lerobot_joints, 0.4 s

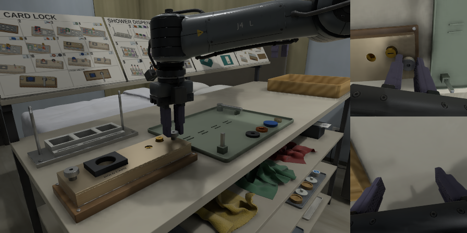R joints 76 60 -99 103 -71 -11 131, 428 -346 222, 0 0 -100, 0 100 0, 94. L joints 1 6 36 85 -78 -85 -153, 356 417 72, 0 0 -100, -25 -97 0, 24. Torso joints 614. Base. Camera -42 778 271, 70 -65 -29, -69 -73 -3
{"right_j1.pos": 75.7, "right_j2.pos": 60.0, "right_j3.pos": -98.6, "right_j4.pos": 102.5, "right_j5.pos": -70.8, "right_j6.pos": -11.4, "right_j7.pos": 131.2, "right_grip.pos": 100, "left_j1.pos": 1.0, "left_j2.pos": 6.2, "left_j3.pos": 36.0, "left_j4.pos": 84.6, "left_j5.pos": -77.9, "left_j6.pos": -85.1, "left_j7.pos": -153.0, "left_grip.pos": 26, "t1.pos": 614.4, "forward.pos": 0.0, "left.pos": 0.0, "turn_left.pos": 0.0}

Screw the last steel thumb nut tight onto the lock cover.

{"right_j1.pos": 75.7, "right_j2.pos": 60.0, "right_j3.pos": -98.6, "right_j4.pos": 102.5, "right_j5.pos": -70.9, "right_j6.pos": -11.4, "right_j7.pos": 131.2, "right_grip.pos": 100, "left_j1.pos": 1.2, "left_j2.pos": 6.2, "left_j3.pos": 36.4, "left_j4.pos": 84.5, "left_j5.pos": -78.7, "left_j6.pos": -85.4, "left_j7.pos": -153.5, "left_grip.pos": 42, "t1.pos": 614.5, "forward.pos": -0.1, "left.pos": 0.0, "turn_left.pos": 0.0}
